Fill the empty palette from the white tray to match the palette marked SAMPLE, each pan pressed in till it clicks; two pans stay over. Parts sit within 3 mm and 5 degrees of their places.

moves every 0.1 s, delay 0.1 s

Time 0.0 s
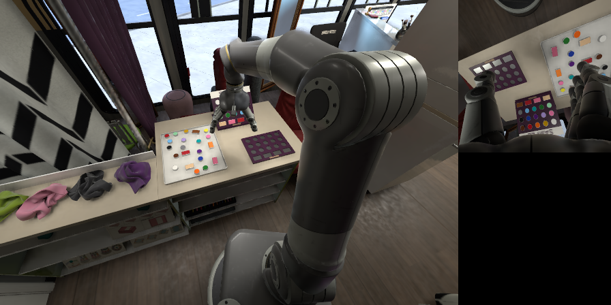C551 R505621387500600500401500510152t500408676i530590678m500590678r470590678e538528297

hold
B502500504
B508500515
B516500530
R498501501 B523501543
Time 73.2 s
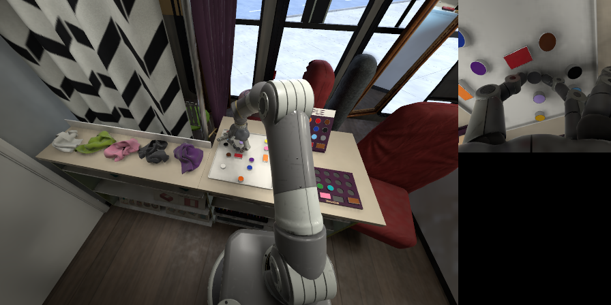C551 R514684410499600501421498561027t500473676i530624658m500524678r470621660e532555332

Rt500501499i500498501m500496498r500502498
R500499500i500497502r500501499
R500491500i500497502r500501499
R503482498m500497499r500501499
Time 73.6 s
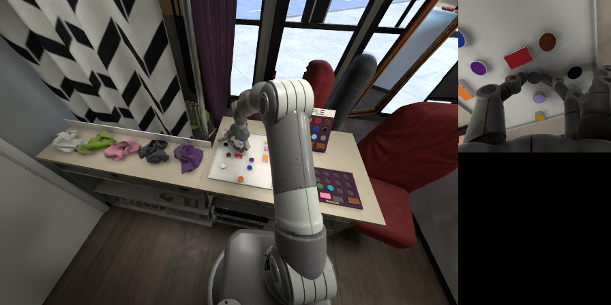C551 R514684409499600501421499562027t500473676i530619662m500523678r470618663e532555332

R514479493500501500500t500503499i500502498
R528482486
R540489480500502500500
R546496477
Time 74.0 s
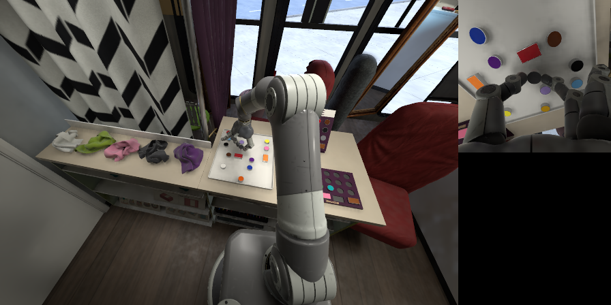C551 R520676406499600501422498562027t500473676i530613667m500523678r470615665e535549327

R548499476500501500500
R549500476500502500500
R549500475499502500500
R548500475499502500500
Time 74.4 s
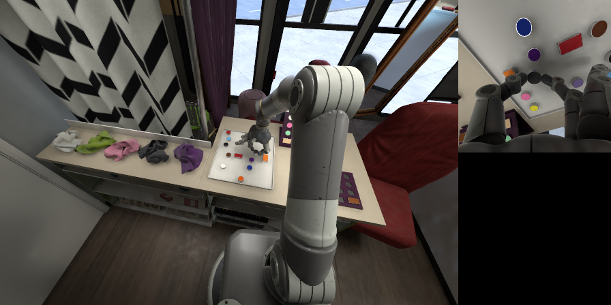C551 R544675395498600502424498564027t500473676i530613667m500523678r470615665e547541318

R548500476
R548499476
R549499476499502499500
R549500476
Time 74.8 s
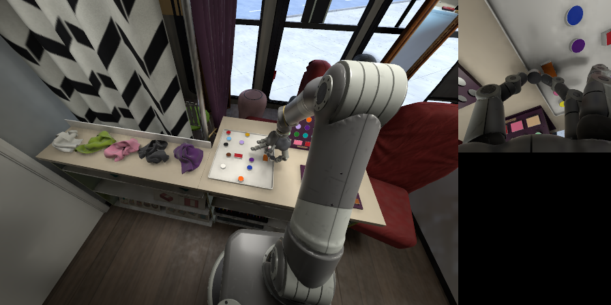C551 R565675384498600501425498566027t500473676i530613667m500523678r470615665e556537312

R548501476500502500500
R548500476500502500500
R548499475e514498490
R547500476499502500500
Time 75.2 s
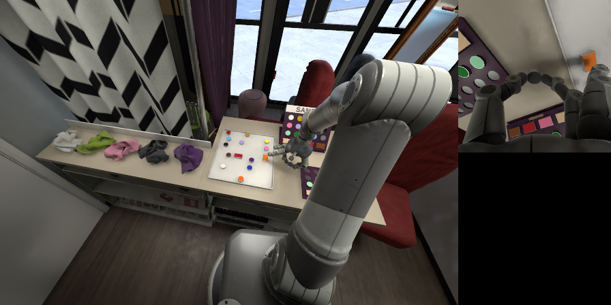C551 R584675374499600502427498568027t500473676i530613667m500523678r470615665e562536308

R548500476
R549500476500502499500
R549500476
R548500476500502500500
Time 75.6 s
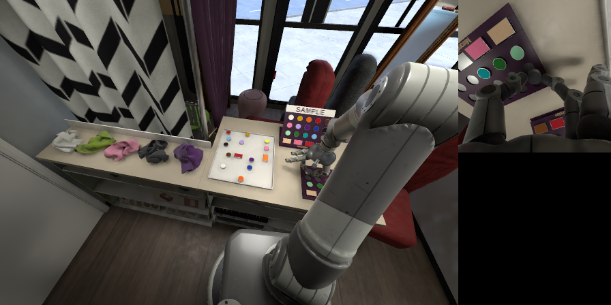C551 R608675362499600501428498570027t500473676i530613667m500523678r470615665e572536303

R548500476
R548500476500502499500
R548500476
R547500476499502499500
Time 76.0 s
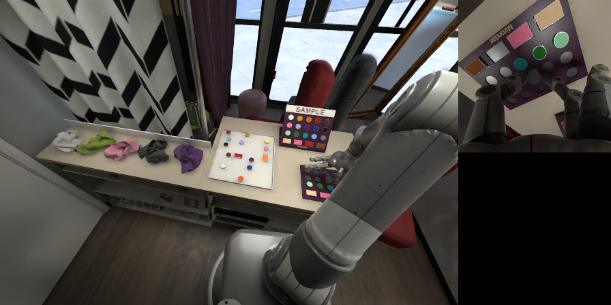C551 R627675353499600501430498571027t500473676i530613667m500523678r470615665e579537300

R544501478
R537502481500501500500
R528503486500502500500
R520505490
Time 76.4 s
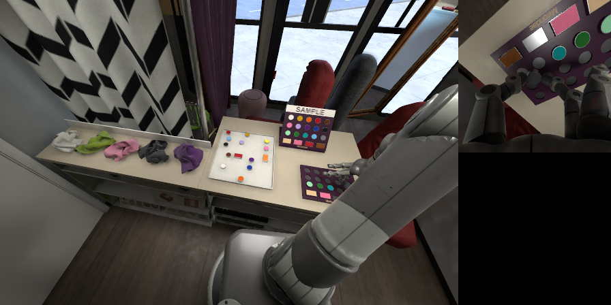C551 R646675343499600501431498573027t500473676i530613667m500523678r470615665e588541298

R510507495500501499500
R503507499
R499504500
R499502500
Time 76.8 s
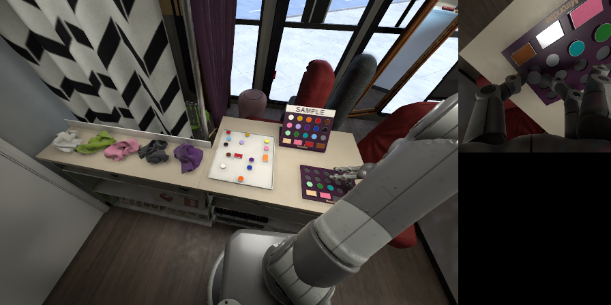C551 R651678341499600501433499574027t500473676i530613667m500523678r470615665e592543298

hold
hold
hold
R500504501
R501509501
